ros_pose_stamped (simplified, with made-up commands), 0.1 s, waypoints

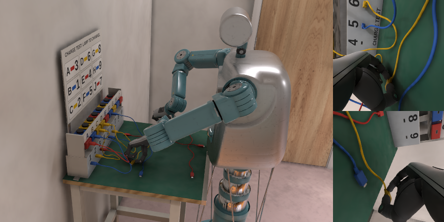R 402 -265 30, -8 -57 -81, 99 -15 0, 4, tips 18 33 106, 18 59 108, 7 45 62. L 465 105 0, 11 56 -82, -98 17 -1, 3, tips 18 -34 105, 20 -60 107, 6 -44 72. Base. Camera 155 1277 847, 13 -89 -43, -98 -17 5
right_pose: {position: {x: 0.4023, y: -0.2650, z: 0.0299}, orientation: {x: 0.721, y: 0.622, z: -0.230, w: 0.200}}
right_gripper: {position: 0.0038}
right_thumb: {thumb_x: 0.0177, thumb_y: 0.0331, thumb_z: 0.1065}
right_index: {index_x: 0.0182, index_y: 0.0589, index_z: 0.1081}
right_middle: {middle_x: 0.0066, middle_y: 0.0450, middle_z: 0.0622}
left_pose: {position: {x: 0.4653, y: 0.1051, z: 0.0003}, orientation: {x: -0.614, y: 0.730, z: 0.190, w: 0.232}}
left_gripper: {position: 0.0027}
left_thumb: {thumb_x: 0.0178, thumb_y: -0.0342, thumb_z: 0.1053}
left_index: {index_x: 0.0198, index_y: -0.0601, index_z: 0.1067}
left_middle: {middle_x: 0.0061, middle_y: -0.0435, middle_z: 0.0720}
base: {forward: 0.0000, left: 0.0000, turn_left: 0.000}

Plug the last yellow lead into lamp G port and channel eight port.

right_pose: {position: {x: 0.4025, y: -0.2651, z: 0.0298}, orientation: {x: 0.719, y: 0.627, z: -0.227, w: 0.198}}
right_gripper: {position: 0.0000}
right_thumb: {thumb_x: 0.0180, thumb_y: 0.0403, thumb_z: 0.1034}
right_index: {index_x: 0.0191, index_y: 0.0509, index_z: 0.1040}
right_middle: {middle_x: 0.0066, middle_y: 0.0448, middle_z: 0.0629}
left_pose: {position: {x: 0.4635, y: 0.1052, z: -0.0022}, orientation: {x: -0.612, y: 0.731, z: 0.192, w: 0.230}}
left_gripper: {position: 0.0000}
left_thumb: {thumb_x: 0.0194, thumb_y: -0.0483, thumb_z: 0.0975}
left_index: {index_x: 0.0216, index_y: -0.0442, index_z: 0.0988}
left_middle: {middle_x: 0.0061, middle_y: -0.0436, middle_z: 0.0668}
